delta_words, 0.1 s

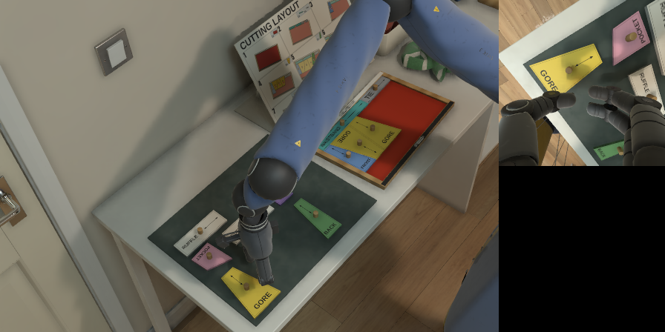R -94 1261 785, -2 100 3, -25 -4 97, 18, tips 0 -21 158, 15 19 161, -15 19 160. Camera 1313, -7 76 65, 100 9 0

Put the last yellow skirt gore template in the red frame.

R left 19 down 8 near 23 ccw 2 open 1t500500500i500499500m500500500
